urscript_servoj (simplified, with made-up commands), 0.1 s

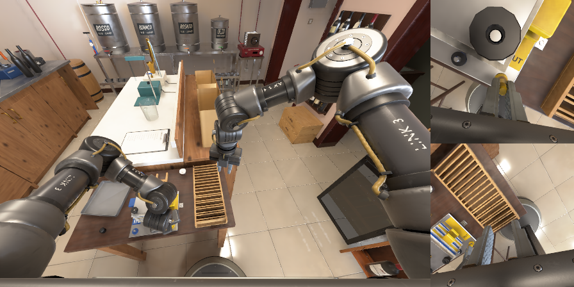R joints 109 2 -118 105 -59 12 26, 465 -37 1121, 0 0 -100, -26 -97 0, 30. L joints 72 19 -129 122 -67 -47 -144, 328 209 889, 19 8 -98, 39 -92 0, 10. Torso joints 919. Base. Head 0 46. Camera 131 0 1616, 70 0 -72, 0 -100 0
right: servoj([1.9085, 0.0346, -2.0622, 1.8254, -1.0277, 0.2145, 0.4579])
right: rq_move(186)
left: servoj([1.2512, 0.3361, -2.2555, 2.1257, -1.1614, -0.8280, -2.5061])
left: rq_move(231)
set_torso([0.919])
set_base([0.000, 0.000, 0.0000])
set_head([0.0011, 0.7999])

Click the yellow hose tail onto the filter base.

right: servoj([1.9086, 0.0340, -2.0622, 1.8246, -1.0279, 0.2150, 0.4578])
left: servoj([1.2513, 0.3358, -2.2562, 2.1248, -1.1620, -0.8282, -2.5048])
left: rq_move(254)
set_base([0.000, 0.000, 0.0003])
set_head([-0.0003, 0.7999])
